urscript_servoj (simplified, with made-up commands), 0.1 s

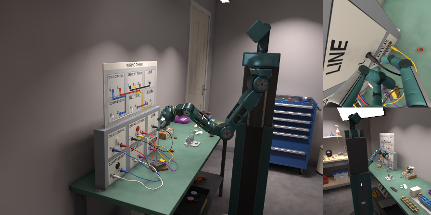R joints 64 24 104 -35 -56 -152, 244 -556 1040, -3 -62 -79, 5 78 -62, 30, tips 0 29 106, 17 10 153, -18 10 153. Torso joints 711. Base. Camera 1639 91 1504, -89 -40 -21, -42 91 3
servoj([1.1147, 0.4149, 1.8089, -0.6167, -0.9860, -2.6507])
rq_move(203)
set_thumb([0.000, 0.029, 0.106])
set_index([0.017, 0.010, 0.153])
set_middle([-0.018, 0.010, 0.153])
set_torso([0.711])
set_base([0.000, 0.000, 0.0000])

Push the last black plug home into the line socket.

servoj([1.1079, 0.4190, 1.8510, -0.6072, -1.0263, -2.6766])
rq_move(205)
set_middle([-0.017, 0.010, 0.153])
set_base([0.000, 0.000, -0.0001])
